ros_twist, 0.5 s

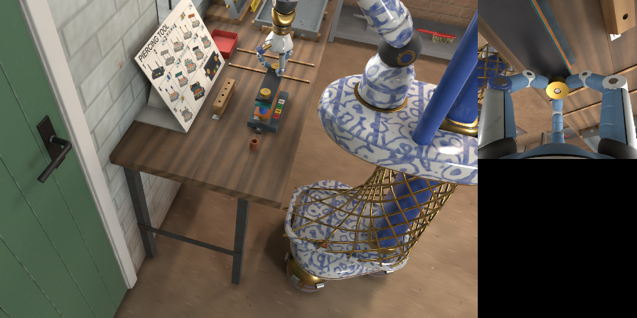R 405 -110 893, 0 1 -100, 50 -87 -1, 31, tips 0 -24 131, 21 11 132, -20 12 132. Base. Camera 231 1048 1745, 15 -64 -75, -96 -29 5

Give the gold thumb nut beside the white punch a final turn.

twist: {linear: {x: 0.000, y: 0.000, z: 0.000}, angular: {x: 0.00, y: 0.00, z: 0.00}}
gripper: {position: 0.039}
thumb: {thumb_x: 0.000, thumb_y: -0.007, thumb_z: 0.004}
index: {index_x: 0.008, index_y: 0.005, index_z: 0.003}
middle: {middle_x: -0.007, middle_y: 0.006, middle_z: 0.003}
cmd_vel: {linear: {x: 0.000, y: 0.000}, angular: {z: 0.000}}
